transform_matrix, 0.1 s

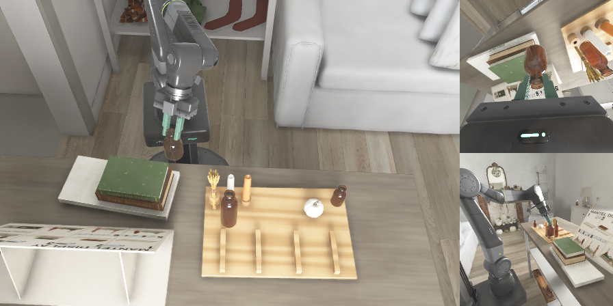R 447 -1 236, 36 -23 -90, 54 84 0, 26. Base. Camera 1216 51 1204, -57 9 -81, 12 99 2
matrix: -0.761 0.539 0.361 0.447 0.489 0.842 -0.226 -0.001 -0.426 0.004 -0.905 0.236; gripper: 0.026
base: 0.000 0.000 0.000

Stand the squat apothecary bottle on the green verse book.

matrix: -0.681 0.654 0.330 0.474 0.590 0.757 -0.281 -0.048 -0.434 0.004 -0.901 0.229; gripper: 0.018
